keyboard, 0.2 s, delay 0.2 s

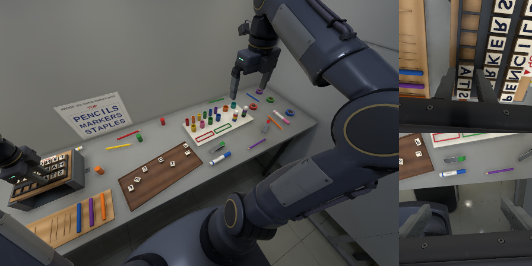R 157 271 413, 0 100 0, 89 0 46, 110. L -583 527 237, 0 100 0, -47 0 88, 31. Base. Camera 648, 0 76 65, 100 0 0

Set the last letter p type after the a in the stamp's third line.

L> d49 r4 w19 q1
